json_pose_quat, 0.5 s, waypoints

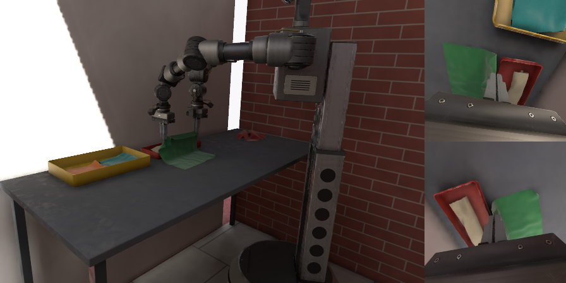R 512 -136 114, 2 3 -100, -86 51 0, 2. L 624 54 113, -2 -3 -100, 86 -51 0, 1. Base. Camera 178 1352 448, 16 -96 -25, -98 -17 4
{"right": {"position": [0.512, -0.136, 0.114], "rotation": [0.014, -0.494, 0.869, 0.008], "gripper": 0.002}, "left": {"position": [0.624, 0.054, 0.113], "rotation": [0.009, 0.868, 0.496, -0.016], "gripper": 0.001}, "base": [0.000, 0.000, 0.000]}

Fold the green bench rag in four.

{"right": {"position": [0.500, -0.125, 0.106], "rotation": [0.014, -0.511, 0.859, 0.008], "gripper": 0.000}, "left": {"position": [0.603, 0.067, 0.105], "rotation": [0.009, 0.860, 0.510, -0.016], "gripper": 0.000}}
